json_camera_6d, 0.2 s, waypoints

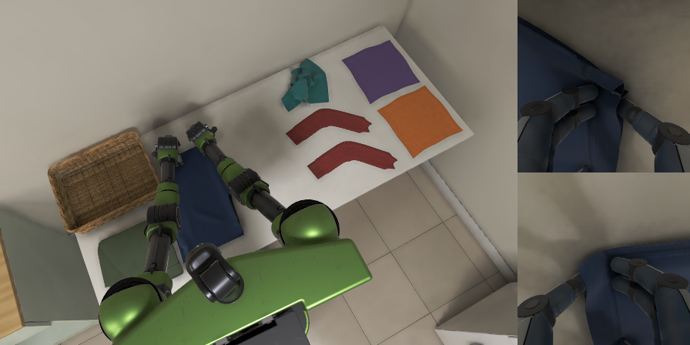R -253 -112 1704, 8 45 89, 41 80 -44, 17, tips 0 -18 146, 12 16 147, -12 16 147. L -370 -61 1689, 8 45 89, -41 -80 44, 17, tips 0 18 146, 12 -15 147, -12 -16 147. Base. Camera 1560, -3 -36 -93
{"right": {"position": [-0.253, -0.112, 1.704], "rotation": [0.908, -0.400, 0.122, 0.411, 0.798, -0.441], "gripper": 0.017, "thumb": [0.000, -0.018, 0.146], "index": [0.012, 0.016, 0.147], "middle": [-0.012, 0.016, 0.147]}, "left": {"position": [-0.370, -0.061, 1.689], "rotation": [-0.911, 0.394, -0.123, -0.405, -0.799, 0.444], "gripper": 0.017, "thumb": [0.000, 0.018, 0.146], "index": [0.012, -0.015, 0.147], "middle": [-0.012, -0.016, 0.147]}, "base": [0.000, 0.000, 0.000]}

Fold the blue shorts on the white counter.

{"right": {"position": [-0.250, -0.106, 1.707], "rotation": [0.909, -0.400, 0.120, 0.409, 0.796, -0.445], "gripper": 0.012, "thumb": [0.000, -0.019, 0.145], "index": [0.012, 0.011, 0.147], "middle": [-0.012, 0.010, 0.147]}, "left": {"position": [-0.369, -0.055, 1.692], "rotation": [-0.911, 0.393, -0.124, -0.405, -0.796, 0.449], "gripper": 0.000, "thumb": [0.000, 0.012, 0.145], "index": [0.012, -0.010, 0.147], "middle": [-0.012, -0.011, 0.147]}, "base": [0.000, 0.000, 0.000]}
